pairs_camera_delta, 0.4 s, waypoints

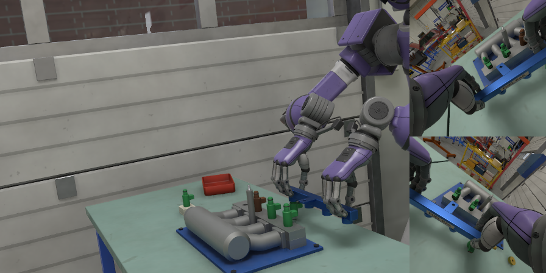R 234 138 1185, 13 98 15, -91 18 -37, 21, tips 15 27 124, 19 63 126, 4 63 125, -13 63 122. L 305 159 1022, 13 98 15, 91 -18 37, 16, tips 15 -30 124, 21 -62 125, 4 -62 126, -12 -62 122. Camera 437, -12 -98 -15

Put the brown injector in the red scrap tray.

R: position x=-16 y=-49 z=-8 rotation rx=-0.1 ry=+0.0 rz=+0.1 grip=+21 thumb thumb_x=+0 thumb_y=-9 thumb_z=+0 index index_x=+1 index_y=+12 index_z=+0 middle middle_x=+0 middle_y=+12 middle_z=+0 ring ring_x=+0 ring_y=+13 ring_z=+0 | L: position x=+0 y=-1 z=+0 rotation rx=-0.1 ry=-0.2 rz=+0.0 grip=-15 thumb thumb_x=+1 thumb_y=-20 thumb_z=-7 index index_x=-1 index_y=+11 index_z=-3 middle middle_x=+1 middle_y=+7 middle_z=-3 ring ring_x=+0 ring_y=+4 ring_z=-1
